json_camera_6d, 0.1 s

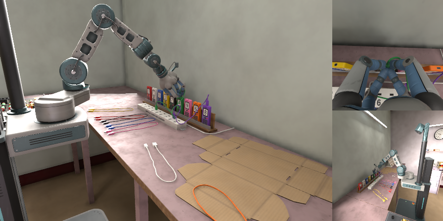R 72 -92 1227, 55 61 58, -2 70 -71, 6, tips 0 -16 155, 16 0 156, 0 9 152, -7 0 152. Base. Camera 416, 1 -95 -30
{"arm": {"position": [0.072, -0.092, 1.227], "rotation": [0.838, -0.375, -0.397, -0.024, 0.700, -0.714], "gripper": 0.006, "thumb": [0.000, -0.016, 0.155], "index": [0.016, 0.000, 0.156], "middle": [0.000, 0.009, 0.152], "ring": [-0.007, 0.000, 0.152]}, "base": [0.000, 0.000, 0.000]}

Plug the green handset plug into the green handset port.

{"arm": {"position": [0.070, -0.081, 1.229], "rotation": [0.849, -0.359, -0.387, -0.037, 0.690, -0.723], "gripper": 0.000, "thumb": [0.000, 0.016, 0.131], "index": [-0.030, 0.000, 0.113], "middle": [0.000, -0.029, 0.115], "ring": [0.030, 0.000, 0.115]}, "base": [0.000, 0.000, 0.000]}
